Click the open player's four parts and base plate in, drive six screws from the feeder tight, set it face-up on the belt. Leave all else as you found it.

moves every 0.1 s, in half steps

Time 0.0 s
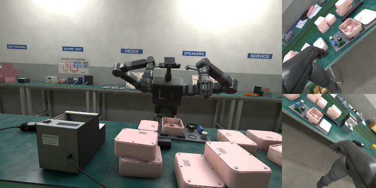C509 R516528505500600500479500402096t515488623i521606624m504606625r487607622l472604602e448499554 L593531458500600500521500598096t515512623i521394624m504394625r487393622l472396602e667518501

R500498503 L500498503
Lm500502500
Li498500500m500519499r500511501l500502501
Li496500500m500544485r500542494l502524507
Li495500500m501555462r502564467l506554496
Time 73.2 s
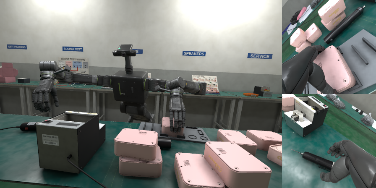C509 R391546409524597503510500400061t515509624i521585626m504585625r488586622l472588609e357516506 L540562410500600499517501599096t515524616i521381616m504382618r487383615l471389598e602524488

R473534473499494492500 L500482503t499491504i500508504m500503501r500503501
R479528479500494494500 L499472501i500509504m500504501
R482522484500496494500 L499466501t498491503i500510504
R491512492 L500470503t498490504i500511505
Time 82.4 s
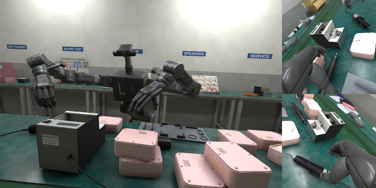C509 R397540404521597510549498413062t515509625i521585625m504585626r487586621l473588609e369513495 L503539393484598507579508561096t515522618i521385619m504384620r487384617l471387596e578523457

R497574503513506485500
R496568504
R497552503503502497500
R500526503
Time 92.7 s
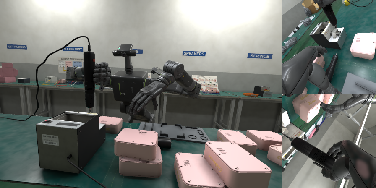C509 R448506384460507409592503460041t515520624i521576625m505576625r488576622l473573609e384509485 L503539392484598507579508561096t515522618i521385619m504384620r487384617l471387596e578523457

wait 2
R499490504
R499486504
R500488503
R503494500
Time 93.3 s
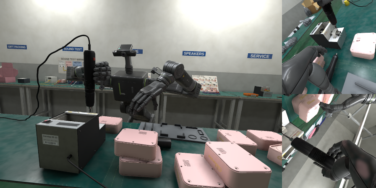C509 R449505384460507409591503460041t515520624i521576625m505576625r488576622l473573609e384508485 L503539393484598507579508561096t515522618i521385619m504384620r487384617l471387596e578523457

hold
R500498503
R499500504
R499502504
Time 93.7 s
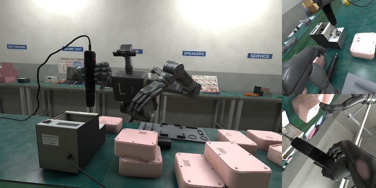C509 R449505384460507409592503460041t515520624i521576625m505576625r488576622l473573609e385508484 L503540392484598507579508561096t515522618i521385619m504384620r487384617l471387596e578523457

hold
hold
hold
R499492504e503494500
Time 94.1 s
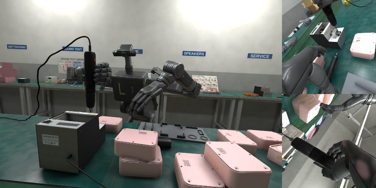C509 R449506384460507409592503460041t515520624i521576625m505576625r488576622l473573609e385509484 L503539393484598507579508561096t515522618i521385619m504384620r487384617l471387596e578523457

R499484504t498516497r499497499l501499500e504488501
R498470514e498482506
R495464530e488480511 Le499496501
R489486560e471494517
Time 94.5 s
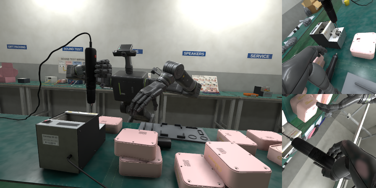C509 R449501387460507409592503460041t515521624i521576625m505576625r487576621l473573609e384506486 L503540392484598508579508561096t515522618i521385619m504384620r487384617l471387596e578523457

R487514584e453510525
R486538597e448524526
R486538592e455524524
R490538566e470526516
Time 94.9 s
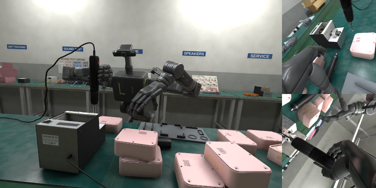C509 R446508403460507409592503460041t515521624i521576625m505576625r487576621l473573609e374508491 L503540393484598508579508561096t515522618i521385619m504384620r487384617l471387596e578522457

R495534536e486524506
R498522514l499500500e497514500
hold
hold
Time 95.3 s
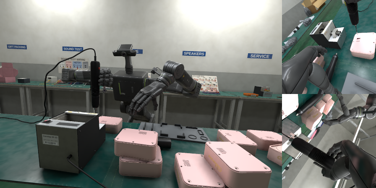C509 R446513408460507409592503460041t515520624i521576625m505576625r487576621l473573609e372512492 L503540392484598508579508561096t515522618i521385619m504384620r487384617l471387596e578522457

hold
hold
hold
R499496501
hold
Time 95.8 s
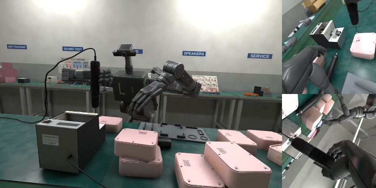C509 R446513408460507409592503460041t515521624i521576625m505576625r487576621l473573609e372511492 L503539393484598507579508561096t515522618i521385619m504384620r487384617l471387596e578522457

hold
R498498506
R496502507
hold
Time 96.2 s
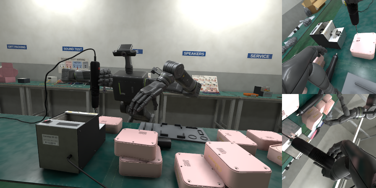C509 R446513408460507409592503460041t515520624i521576625m505576625r487576621l473573609e372512492 L503539393484598507579508561096t515522618i521385619m504384620r487384617l471387596e578522457

hold
R499496501
R499498501
R499502504
R499502504
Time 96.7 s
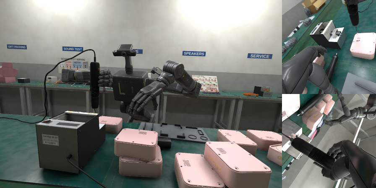C509 R446514408460507409592503460041t515521624i521576625m505576625r487576621l473573609e372512492 L503539393484598507579508561096t515522618i521385619m504384620r487384617l471387596e578522457

hold
hold
hold
R500498503
R499500504
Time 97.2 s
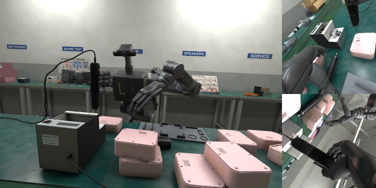C509 R446515408460507409592503460041t515521624i521576625m505576625r487576621l473573609e372513492 L503539393484598507579508561096t515522618i521385619m504384620r487384617l471387596e578522457

R497502503
R497500503
hold
hold
R500498503t500526493i500485497m499494499r501496499l500499500
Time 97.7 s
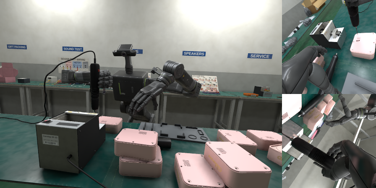C509 R446516408460507409592503460041t515520624i521576625m505576625r487576621l473573609e371513492 L503539393484598507579508561096t515522618i521385619m504384620r487384617l471387596e578522457

R500500503t502537487i500479495m499491498r501495499
R500502503t502537486
R497506503t502538486i499477494m500489498r501494499l500498500
R497506503l500497500
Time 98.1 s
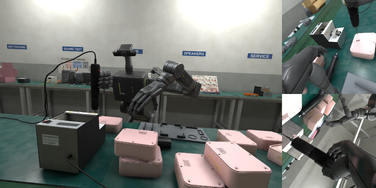C509 R446516408460506409592503460037t515523624i521575625m503576625r488576621l472573609e371514492 L503539393484598507579508561096t515522618i521385619m504384620r487384617l471387596e578522457

R497506503
R499506501l501497500
R499506501
R500504503
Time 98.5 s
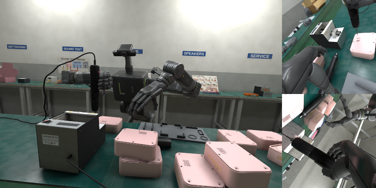C509 R446518408460506409592503460037t515522624i520574625m503575625r488575621l472571609e371515492 L503539393484598507579508561096t515522618i521385619m504384620r487384617l471387596e578522457

R500504503
R499506501
R499506501500500500500
hold
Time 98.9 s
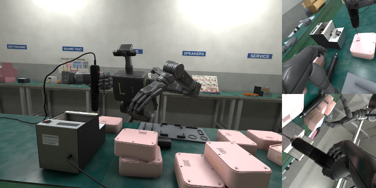C509 R446518408460506409592503460037t514522624i520574625m503575625r488575621l472571609e371516492 L503539393484598507579508561096t515522618i521385619m504384620r487384617l471387596e578522457

R497504503
hold
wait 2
R499494501t502532489i501481496m501492498r500496500
R499480501t502528491i501484496m501493498l500499500
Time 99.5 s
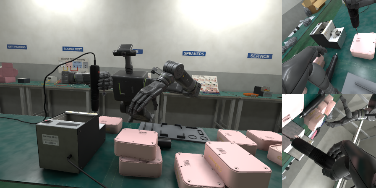C509 R446518408460506409592503460038t515522624i521575625m503575625r488575621l473571609e371516492 L503540393484598507579508561096t515522618i521385619m504384620r487384617l471387596e578522457

R500456497t501525493i500485497m501494499
R504436490t499523494i499487498m501495499
R509434463t498521495m500495499e526460489
R516448431t497520495i500487498m500495499r500497499e541468478
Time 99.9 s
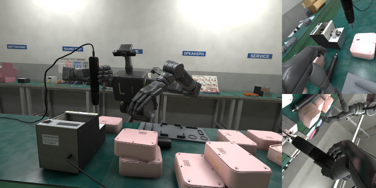C509 R447507402460506409591503460039t516521625i521575626m504575626r488574622l473571609e374509491 L503539393484598507579509561096t515522618i521385619m504384620r487384617l471387596e578522457

R516460413t497520495m500496499e555480468
R515470411t497520495i500488498e553490470
R507488432t497519496r500498500e543500476
R499502453i500489498e525510484
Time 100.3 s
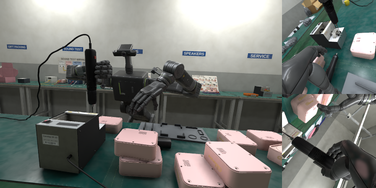C509 R449504386459507409591503460040t516520625i521575626m504575626r488575622l473571609e384506486 L503539392484598507579508561096t515522618i521385619m504384620r487384617l471387596e578522457

R497508479e509514492
Rt496519496l501500500e504508496
hold
R499496504
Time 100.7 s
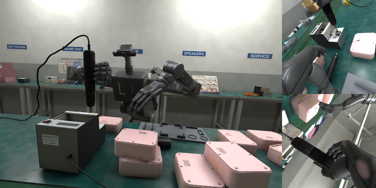C509 R449505384460506409592503460040t515520625i522575626m504575626r488575622l473572609e385507485 L503539393484598507579508561096t515522618i521385619m504384620r487384617l471387596e578522457

hold
hold
hold
hold
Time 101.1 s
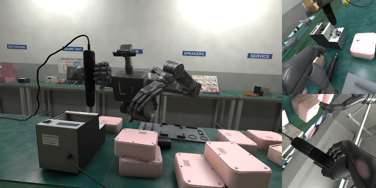C509 R449505384460506409592503460040t515520625i522575626m504575626r488575622l473572609e385507485 L503539393484598507579508561096t515522618i521385619m504384620r487384617l471387596e578522457

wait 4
R499496501
R497496500
R497498500
hold
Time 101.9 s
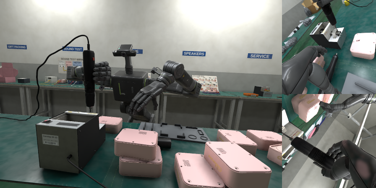C509 R449505383460506409592503460040t515520625i522575626m504575626r488575622l473572609e385508485 L503539393484598507579508561096t515522618i521385619m504384620r487384617l471387596e578522457

R499500501
R499502504
Ri499490498l499500500
hold
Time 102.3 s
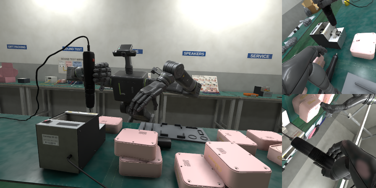C509 R449506383460506409592503460040t515520625i522575626m504575626r488575622l473572609e385508485 L503539393484598507579508561096t515522618i521385619m504384620r487384617l471387596e578522457

R499496501
hold
hold
hold
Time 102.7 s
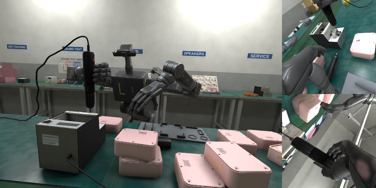C509 R449506383460506409592503460040t515520625i521575625m504575626r488575622l472572609e385508484 L503539392484598507579508561096t515522618i521385619m504384620r487384617l471387596e578522457

hold
hold
hold
R499490504
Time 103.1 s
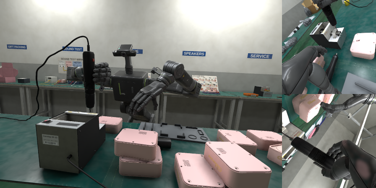C509 R449506383460506409592503460040t515520625i521575625m504575626r488575622l472572609e385508484 L503539393484598507579508561096t515522618i521385619m504384620r487384617l471387596e578522457

R500484506t498519495l500499500
R504468517496500499500
R512460532493500499500
R529474558e499488504
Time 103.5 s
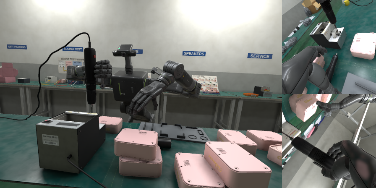C509 R450501386460505409592502460040t515520625i521575625m504576626r488575622l472572609e385507485 L503540392484598508579508561096t515522618i521385619m504384620r487384617l471387596e578522457

R546500578e503496500
R556516587e510502495
R558522589e516504491
R558518589e523500489
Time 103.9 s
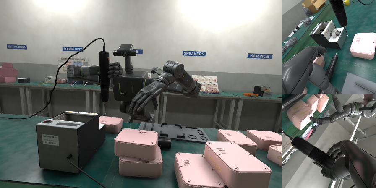C509 R459503399460504408592502460040t515520625i521575625m504576626r488575622l472572609e386506485 L503539393484598508579508561096t515522618i521385619m504384620r487384617l471387596e578522457

R556520590e528498487
R555516586
R550520579
R534526555
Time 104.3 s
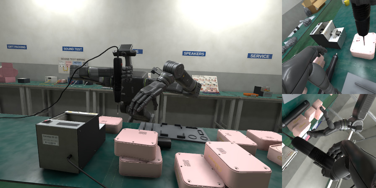C509 R470508417460504408592502460040t515520625i521575625m504576626r488575622l472572609e392506482 L503539393484598507579508561096t515522618i521385619m504384620r487384617l471387596e578522457

R516532527
R501522508
hold
hold
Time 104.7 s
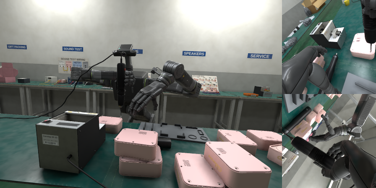C509 R474513422460504409592502460040t515520625i521575625m504576626r488575622l472572609e394508481 L503540392484598508579508561096t515522618i521385619m504384620r487384617l471387596e578522457

R500496503
R500496503
hold
hold
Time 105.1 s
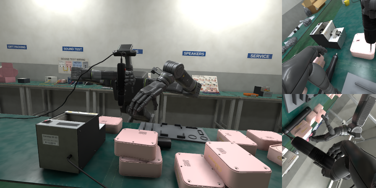C509 R474513422460504409592502460040t515520625i521575625m504576626r488575622l472572609e394508481 L503539393484598507579508561096t515522618i521385619m504384620r487384617l471387596e578522457

hold
hold
R496496502
R496498502
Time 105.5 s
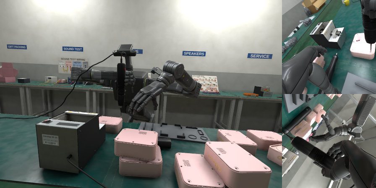C509 R474513422460504409592502460040t515520625i521575625m504576626r488575622l472572609e394508481 L503539393484598507579508561096t515522618i521385619m504384620r487384617l471387596e578522457

R496500502
hold
hold
R499498504
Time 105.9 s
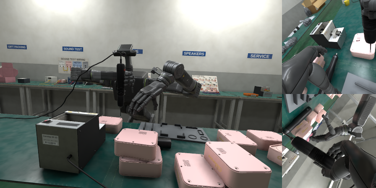C509 R473514421460504409592502460040t515520625i521575625m504576626r488575622l472572609e393509481 L503539393484598507579508561096t515522618i521385619m504384620r487384617l471387596e578522457

R499500504
R497502503
R499500501
hold
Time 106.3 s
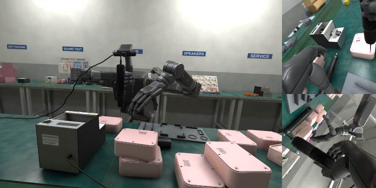C509 R473515421460504409592502460040t515520625i521575625m504576626r488575622l472572609e393509481 L503539393484598507579508561096t515522618i521385619m504384620r487384617l471387596e578522457

Rt498518496i499489498r500497499l501499500
hold
hold
R499496504
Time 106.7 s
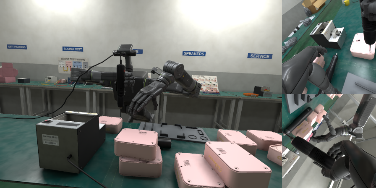C509 R473515421460504409592502460040t515520625i521575625m504575626r488575622l473571609e393509481 L503539393484598507579508561096t515522618i521385619m504384620r487384617l471387596e578522457

R499498504
R499500504
R497502503
hold
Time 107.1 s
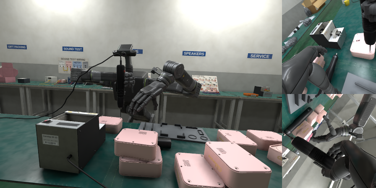C509 R473515422460504409592502460040t515520625i521575625m504575626r488575621l473571609e393510481 L503539393484598507579508561096t515522618i521385619m504384620r487384617l471387596e578522457

hold
R500498503
hold
hold
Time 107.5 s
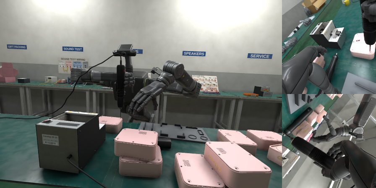C509 R473516422460504409592502460040t515520625i521575625m504575626r488575621l473571609e393510480 L503539393484598507579508561096t515522618i521385619m504384620r487384617l471387596e578522457

hold
R497492503
R497488503
R499484501
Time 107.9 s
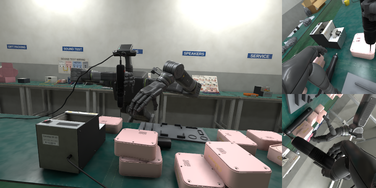C509 R473515421460504409592502460040t515520625i521575625m504575626r488575621l473571609e393510481 L503540392484598508579508561096t515522618i521385619m504384620r487384617l471387596e578522457

R500484503l499500500
hold
hold
hold
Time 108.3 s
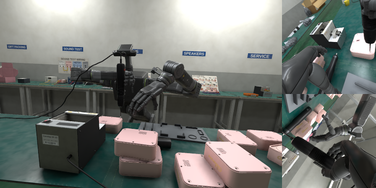C509 R473514422460504409592502460040t515520625i521575625m504575626r488575621l472571609e393509481 L503539393484598507579508561096t515522618i521385619m504384620r487384617l471387596e578522457

hold
hold
R498496506
hold
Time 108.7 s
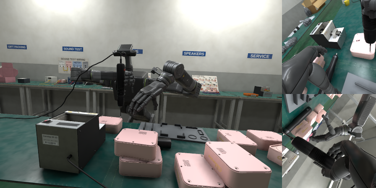C509 R473514422460504409592502460040t515520625i521575625m504575626r488575621l472571609e393509481 L503539393484598507579508561096t515522618i521385619m504384620r487384617l471387596e578522457

hold
R497498503
R497500503
R499502504
